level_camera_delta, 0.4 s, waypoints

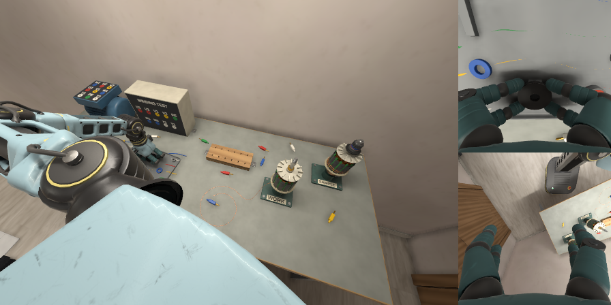R 436 55 -169, 0 100 0, -74 0 67, 112, tips 19 -66 131, 19 66 131, -19 66 131, -19 -66 131. L -351 646 426, 0 100 0, -91 0 41, 26, tips 19 21 109, 19 -21 109, -19 -21 109, -19 21 109. Base. Head 42 54. Camera 645, 0 81 59, 100 0 0

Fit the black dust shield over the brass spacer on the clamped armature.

R500500500500500500500 L570430481500511500485t500497498i500506497m500506497r500493497 B500500500 E499500
